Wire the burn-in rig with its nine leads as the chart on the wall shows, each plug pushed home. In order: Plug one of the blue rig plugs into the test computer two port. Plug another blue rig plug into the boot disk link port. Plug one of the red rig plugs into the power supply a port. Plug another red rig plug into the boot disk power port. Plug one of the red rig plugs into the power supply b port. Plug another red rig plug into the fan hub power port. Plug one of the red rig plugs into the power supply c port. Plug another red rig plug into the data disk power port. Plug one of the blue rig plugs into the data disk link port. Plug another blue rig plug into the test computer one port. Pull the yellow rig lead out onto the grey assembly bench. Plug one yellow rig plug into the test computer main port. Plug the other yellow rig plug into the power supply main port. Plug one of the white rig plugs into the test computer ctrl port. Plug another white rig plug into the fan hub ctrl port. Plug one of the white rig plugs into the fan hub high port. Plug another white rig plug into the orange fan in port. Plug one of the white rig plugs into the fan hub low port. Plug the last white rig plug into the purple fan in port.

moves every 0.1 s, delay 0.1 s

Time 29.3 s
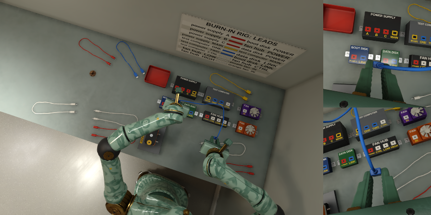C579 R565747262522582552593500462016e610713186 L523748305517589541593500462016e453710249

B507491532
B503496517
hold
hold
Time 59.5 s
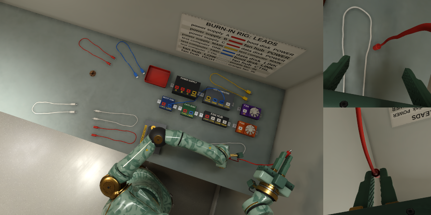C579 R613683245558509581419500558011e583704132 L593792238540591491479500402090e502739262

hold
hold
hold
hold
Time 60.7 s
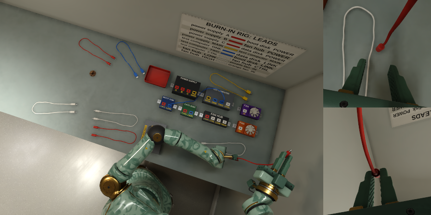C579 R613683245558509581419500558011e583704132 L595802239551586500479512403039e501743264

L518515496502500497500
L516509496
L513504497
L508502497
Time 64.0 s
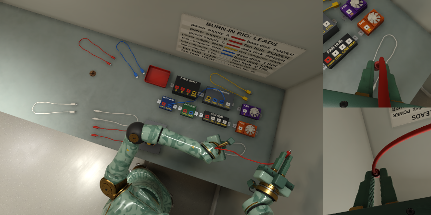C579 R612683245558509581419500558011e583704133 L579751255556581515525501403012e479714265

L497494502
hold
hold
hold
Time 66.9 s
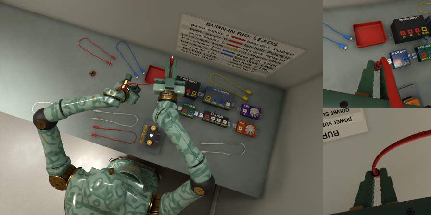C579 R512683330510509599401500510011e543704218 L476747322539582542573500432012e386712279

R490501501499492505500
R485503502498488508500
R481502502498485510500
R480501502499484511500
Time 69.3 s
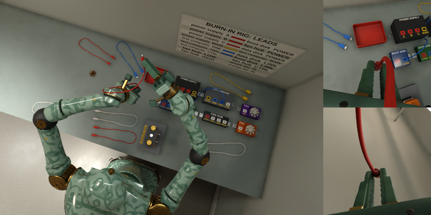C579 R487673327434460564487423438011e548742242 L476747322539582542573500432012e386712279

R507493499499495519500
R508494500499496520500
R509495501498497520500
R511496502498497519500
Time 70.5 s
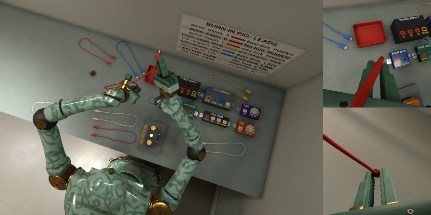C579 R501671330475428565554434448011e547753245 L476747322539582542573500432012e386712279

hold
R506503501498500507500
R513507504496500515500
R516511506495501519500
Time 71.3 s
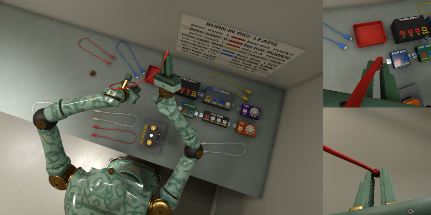C579 R509676334498431573571448452011e544758246 L476747322539582542573500432012e386712279

R516520507491503518500e492509504
R515523507491503517500e492509504
R515523506490504516500
R514526506489504516500
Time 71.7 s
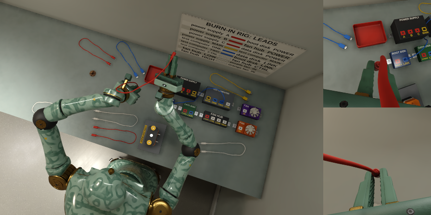C579 R516686337519445581582463456011e540764248 L476747322539582542573500432012e386712279

R513526506489504516500
R512529506489503516500
R511530505488504516500
R510532504487504515500e487509505
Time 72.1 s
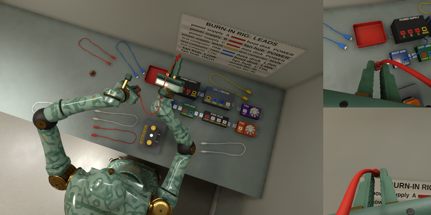C579 R521696340532462587586474457011e536767250 L476747322539582542573500432012e386712279

R509532503487503515500e488508504
R509534502487503514500e487509504
R507535502486503514500e485508504
R506536501485503513500
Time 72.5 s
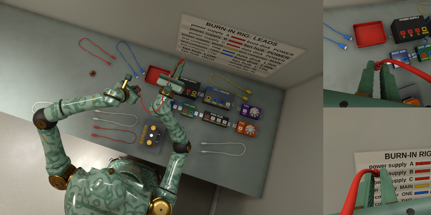C579 R525710342541487590589484457011e531771252 L476747322539582542573500432012e386712279

R505536500485502513500
R504537499485502512500
R503538498484502512500
R502538497483501511500
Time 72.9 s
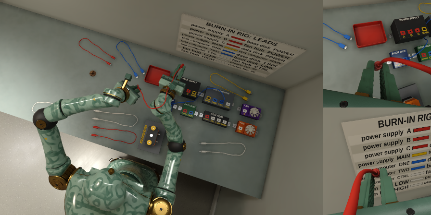C579 R528726342544514589590491457011e525775253 L476747322539582542573500432012e386712279

R501539496483501511500
R500539495483500511500e488505501
R498539494483499510500
R498539492483499510500
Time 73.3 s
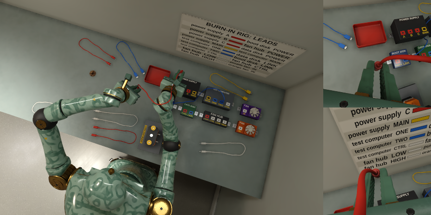C579 R528743341540542582591495458011e518778254 L476747322539582542573500432012e386712279

R497539492483498509500
R496540491483497509500
R496542490482496509500
R496545489482495508500
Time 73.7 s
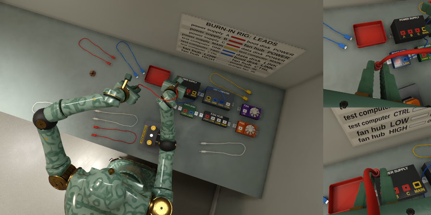C579 R527759339530565570592498462011e513780254 L476747322539582542573500432012e386712279

R495545489483495507500e493509498
R496541492488496505500
R498533495494498503500
R499519497498499502500
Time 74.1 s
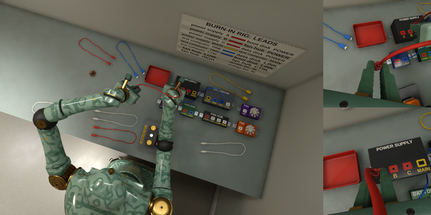C579 R525778335519581555595499469011e510784253 L476747322539582542573500432012e386712279

R500506498499500501500
hold
hold
hold
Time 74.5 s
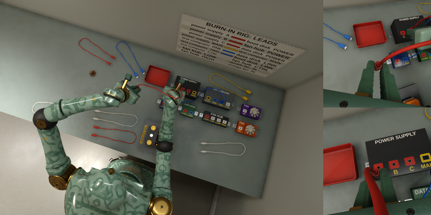C579 R525783334517583553595500469011e510787252 L476747322539582542573500432012e386712279

R502507507499500500500
R504515513
R505518512499500499500
R503516506
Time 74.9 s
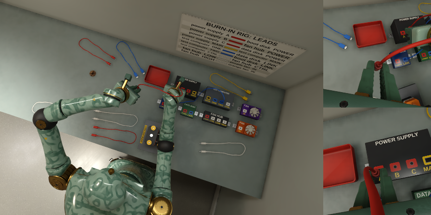C579 R526786337517584552595500469011e511786253 L476747322539582542573500432012e386712279

R501509501
hold
hold
R499501499500500501500
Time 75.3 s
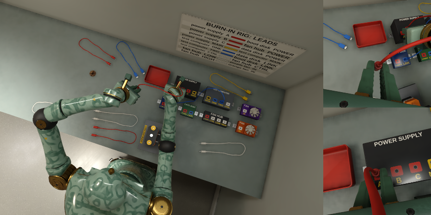C579 R527791339518584552595499469011e513788252 L476747322539582542573500432012e386712279

R499503499
R499505499
R500505499
R500507499
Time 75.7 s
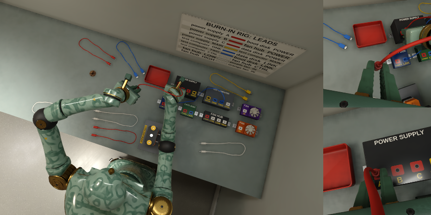C579 R527792339517584552595500469011e513789251 L476747322539582542573500432012e386712279

R499509499
hold
hold
hold
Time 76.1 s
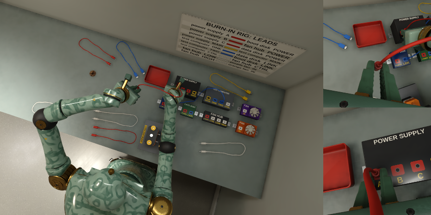C579 R527793339518583553595500469011e513790251 L476747322539582542573500432012e386712279

hold
R500507500
R500509501
R500512501
R500515501
R500512501
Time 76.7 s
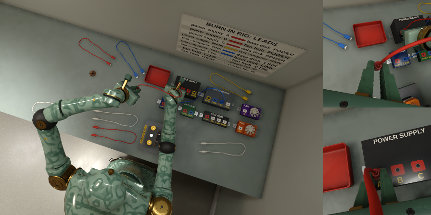C579 R527794339517583553595500469011e513791250 L476747322539582542573500432012e386712279

hold
hold
hold
R500514501
R500516501
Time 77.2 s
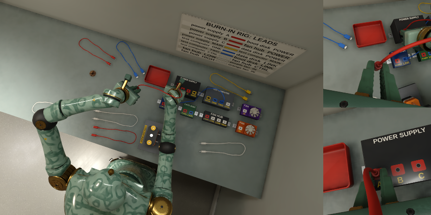C579 R527794339518583553595500469011e513791250 L476747322539582542573500432012e386712279

hold
hold
hold
hold
R499508500
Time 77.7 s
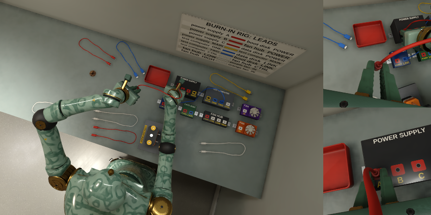C579 R527794339518582554595500469011e514792250 L476747322539582542573500432012e386712279

R499501499497500501510
R499499499
hold
hold
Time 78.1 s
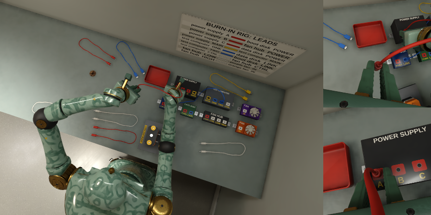C579 R526795339517583552595500469021e513791251 L476747322539582542573500432012e386712279

hold
hold
hold
hold
R500497500
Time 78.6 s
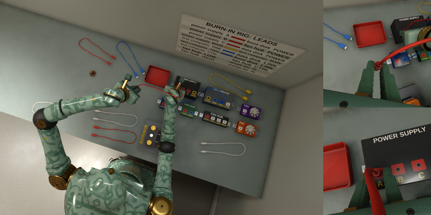C579 R526794338517584552595500469021e513790251 L476747322539582542573500432012e386712279

R500489501502499500500e508496500
R501473503506499500500e516490501
R501455504509498499500e523483502
R500439502512497498500e529475503
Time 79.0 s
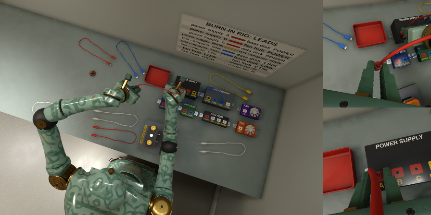C579 R527787339517581556595501470021e516788251 L476747322539582542573500432012e386712279

R497431498512496498500e536468501
R494428491511495498500e541461497
R493433483509494498500e544456492
R493444474505494498500e546453486
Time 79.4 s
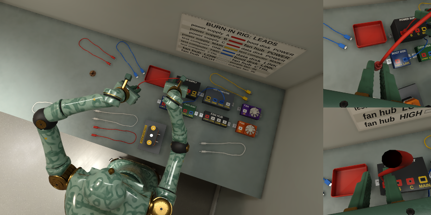C579 R525759338516570570597502476021e529776251 L476747322539582542573500432012e386712279

R497458467500496498500e546451480
R502474462495499499500e544452474
R508487458492501501500e540456469
R513497456489503502500e534462468
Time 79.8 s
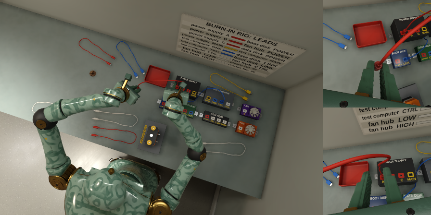C579 R524744324515570570598499480021e548756244 L476747322539582542573500432012e386712279

R516504457488505504500e530468466
R517508461488506504500e524474469
R514508467490506504500e518481474
R510506475492505503500e511489483
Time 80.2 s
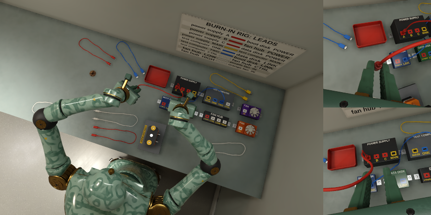C579 R531746308517580557596499473021e560743231 L476747322539582542573500432012e386712279

R506503486495503502500e506494490
R502501495e502497496
hold
hold
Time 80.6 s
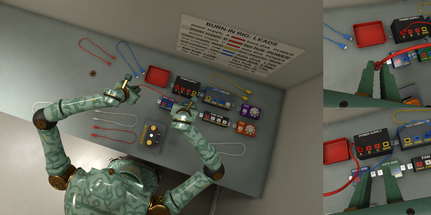C579 R533747303517584552595500469021e564739226 L476747322539582542573500432012e386712279

hold
hold
hold
L501501499
L506508496500501500500
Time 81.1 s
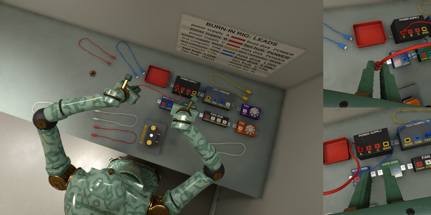C579 R533747303517584552595500469021e563739226 L476747322539582542573500432012e386712279

L514517494500503500500
L522528492500505500500
L528536490500506500500
L531540488500506499500
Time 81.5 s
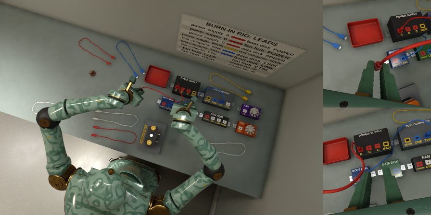C579 R533747303517584552595500469021e563739226 L481754320541582540571500429012e389714281

L531540488501506499500
L531539489501506499500
L530539489500506500500
L527542490500506500500e524521506
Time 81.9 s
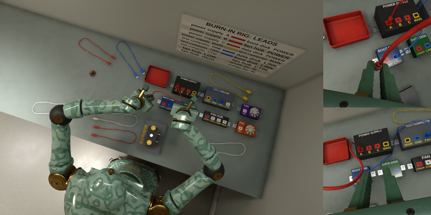C579 R533747303517584552595500469021e563739226 L494771316544582537564500423011e399722284

L522542491500505499500e521521506
L514537494500503499500e513517504
L505529497
L501516498
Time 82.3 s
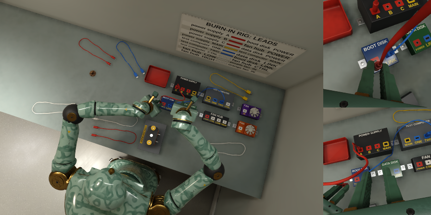C579 R533747303517584552595500469021e563739226 L504788313547582534559500419012e408730287

hold
L499500499
hold
hold
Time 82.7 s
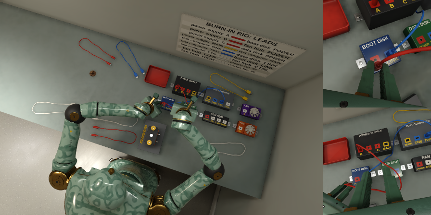C579 R533747303517584552595500469021e563739226 L504792313547582534559500419012e408732287

L500499500
hold
hold
hold
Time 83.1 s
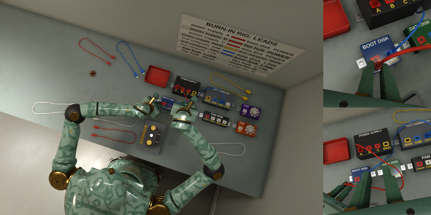C579 R533747303517584552595500469021e563739226 L504792313547582534559500419012e408732287

hold
L507507504
L514515509
L513519509
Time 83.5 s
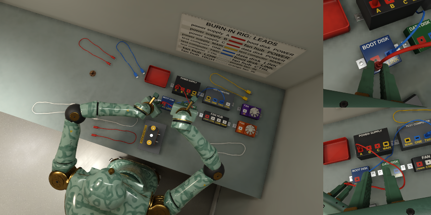C579 R533747303517584552595500469021e563739226 L505793313547582534559500419012e409733287

L507516505501500499500
L502509501
hold
hold
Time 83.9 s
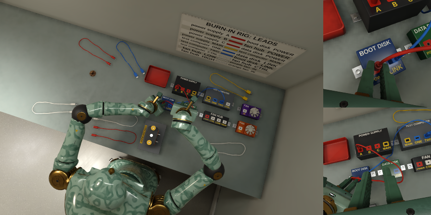C579 R533747303517584552595500469021e563739226 L509800316547581534559500419012e413738288

hold
hold
L500501500
L500503500500500501500
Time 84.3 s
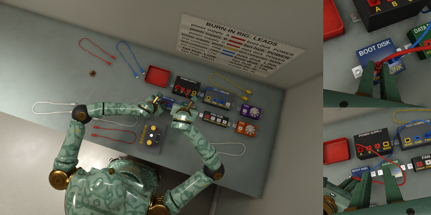C579 R533747303517584552595500469021e563739226 L509800316547581534559500419012e413738288

L500505499
L499506499
L499507499
L499509499499500500500
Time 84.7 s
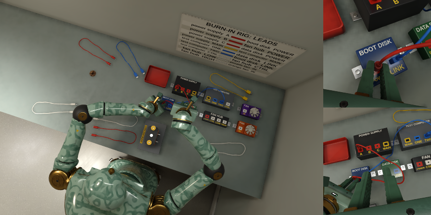C579 R533747303517584552595500469021e563739226 L509801316547582534559501419012e414739288

L499509499
hold
hold
hold
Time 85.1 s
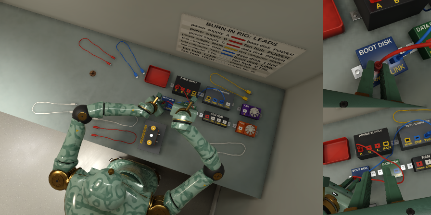C579 R533747303517584552595500469021e563739226 L509802316548581535559500419012e413740288

L500508499
L501509500
L501513500
L501516500
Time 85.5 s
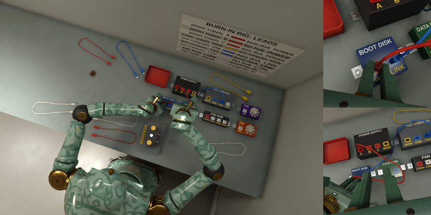C579 R533747303517584552595500469021e563739226 L509802316548581535559500419012e414740288

L501517500
hold
hold
L501515501496500503500
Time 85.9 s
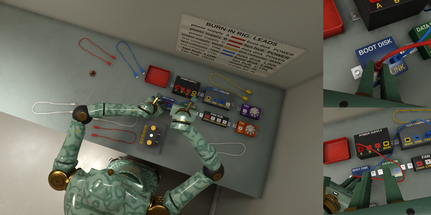C579 R532747302517584552595500469021e563739226 L509803316548580535559500419012e414741288

L501514501495500503500
L501514502497500501500
L501514501501500498500
L501514500503500499500e502500499
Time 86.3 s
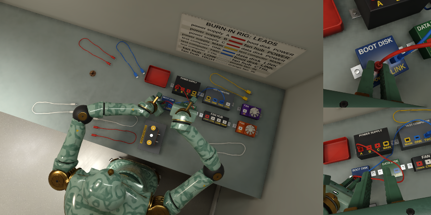C579 R533747302517584552595500469021e563739226 L509803316548581533559498419012e413742289

L501513500503500503500
L501512501500500507500
L502512501496500509500
L502512501495500505500
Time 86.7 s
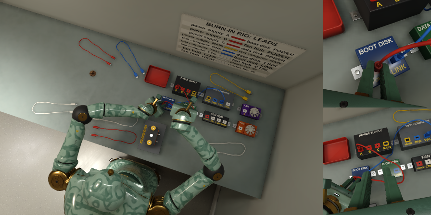C579 R533747302517584552595500469021e563739226 L509804316548579537559502419012e414740288

L502512501497501500500
hold
L501512501499500500500
hold
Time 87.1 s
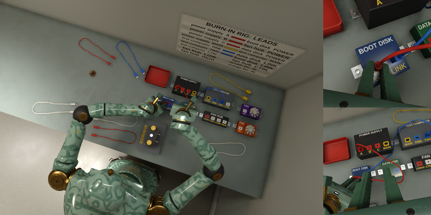C579 R532747302517584552595500469021e563739226 L509804316547581534558500419012e414740288

hold
hold
L502514501
L502516501
hold
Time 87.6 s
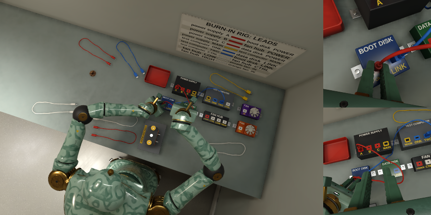C579 R532747302517584552595500469021e563739226 L509804316548580535559500419012e414740288

hold
L500508500
L499501499498500502510
L499500499
